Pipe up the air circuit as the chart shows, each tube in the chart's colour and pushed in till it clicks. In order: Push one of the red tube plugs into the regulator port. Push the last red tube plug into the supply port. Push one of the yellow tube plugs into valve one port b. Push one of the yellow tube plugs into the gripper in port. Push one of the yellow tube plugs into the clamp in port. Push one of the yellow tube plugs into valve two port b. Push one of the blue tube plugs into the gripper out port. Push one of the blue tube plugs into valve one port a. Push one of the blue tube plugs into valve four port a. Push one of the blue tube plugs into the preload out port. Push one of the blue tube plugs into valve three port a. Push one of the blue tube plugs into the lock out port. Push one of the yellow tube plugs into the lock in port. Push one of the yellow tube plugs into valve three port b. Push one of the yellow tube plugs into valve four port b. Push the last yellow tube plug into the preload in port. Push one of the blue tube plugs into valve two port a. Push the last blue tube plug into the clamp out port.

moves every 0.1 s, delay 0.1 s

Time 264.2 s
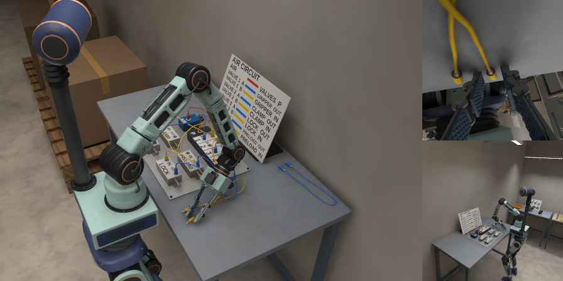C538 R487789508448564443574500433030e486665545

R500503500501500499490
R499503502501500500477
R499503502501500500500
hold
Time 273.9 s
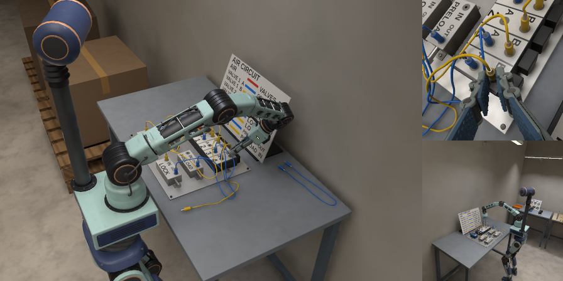C538 R527773585437577513527507596013e508682528

R500500500499500500506
R500500501500500500500
hold
R500499500
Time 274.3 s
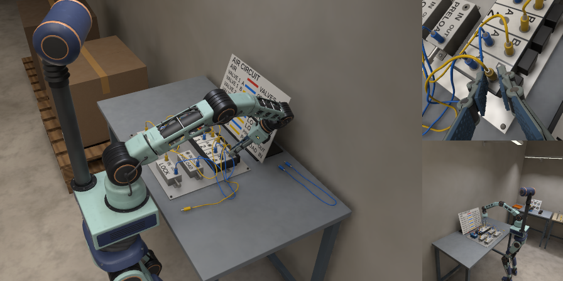C538 R527773585437577512528507596019e508682528

R500498500
R500497500
R500497500
hold
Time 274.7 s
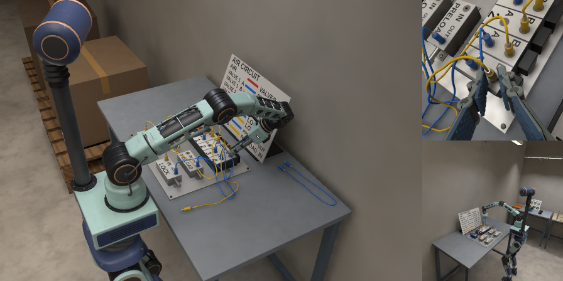C538 R527772585437577512528507596019e508681528

hold
R500500500500500500481
hold
hold
hold
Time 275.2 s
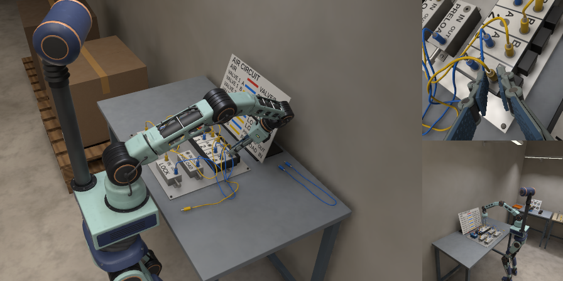C538 R527772585437577512527507596014e508681528

hold
hold
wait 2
R500503500
R500506500
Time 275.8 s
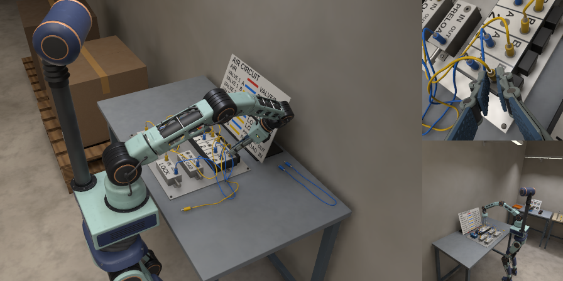C538 R527772585437577512527507596013e508681528

R499508501
R499510501
R498511501
R498511501
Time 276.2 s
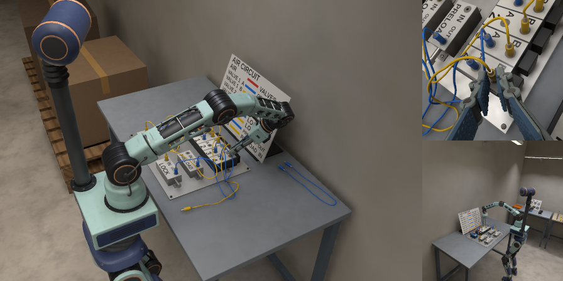C538 R527773585437576512527507596013e508682528

R499508501
R501508500
R502508500
R503508500
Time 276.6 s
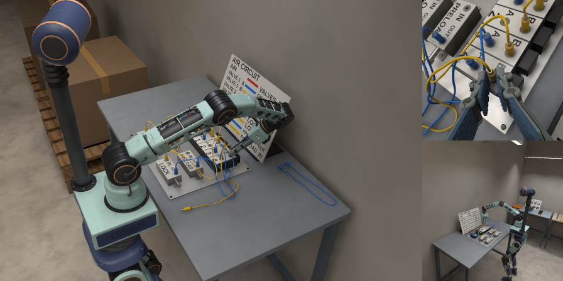C538 R527773585436576513527507596013e509683528

R504508500
hold
R503509500
R502509500
R501505500
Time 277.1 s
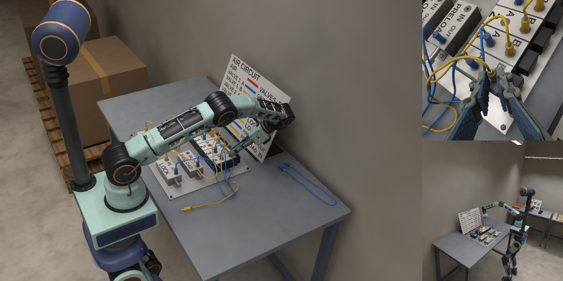C538 R527773585435575513527507596013e509684528

R500502501
R500500501e496493503
hold
R500499500
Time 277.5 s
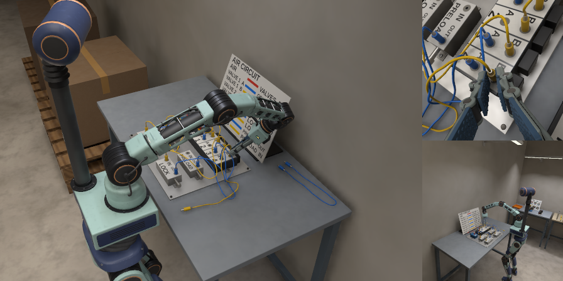C538 R527773585437576512527507596013e508682529

hold
hold
hold
hold
R501499501
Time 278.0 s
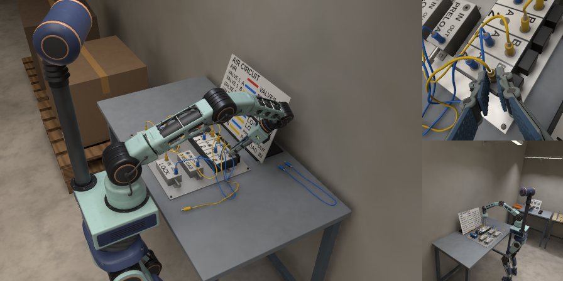C538 R527773585437577512527507596013e508681529

hold
hold
R500499501500500500510
hold
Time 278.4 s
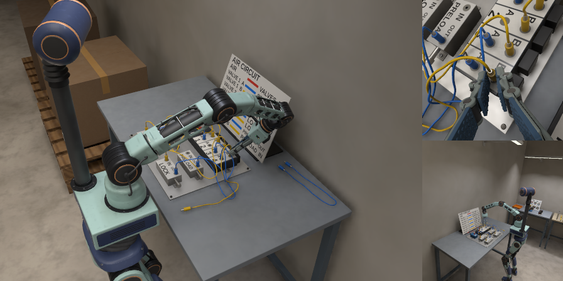C538 R527773585437577512527507596016e508682529

hold
hold
R502499499501501500500
R508494497504500499500
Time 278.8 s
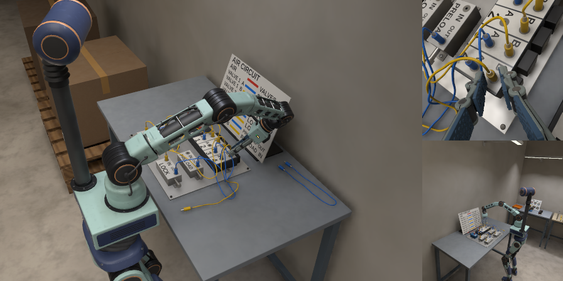C538 R527772585437577513528506596023e508682529

R514488496507500497500
R519485495504500496500
R522483494500500494500
R522481494497500490500
